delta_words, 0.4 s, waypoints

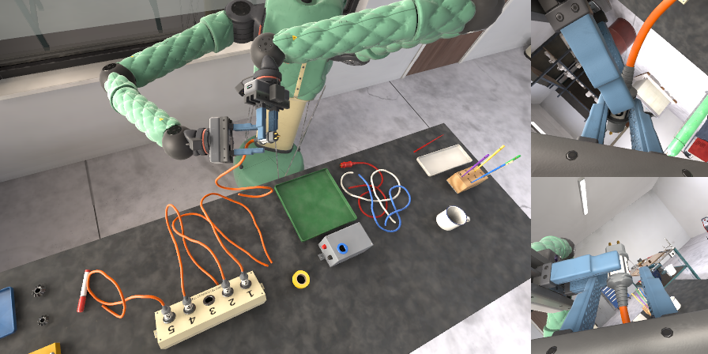R 49 580 449, 96 -26 -6, 7 46 -88, 46. L 67 563 447, 4 44 -90, 81 52 29, 24. Camera 1986, 10 86 50, 99 -11 0

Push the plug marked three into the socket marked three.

R right 1 near 1 tipaway 0 close 40 L away 1 tipaway 0 close 23
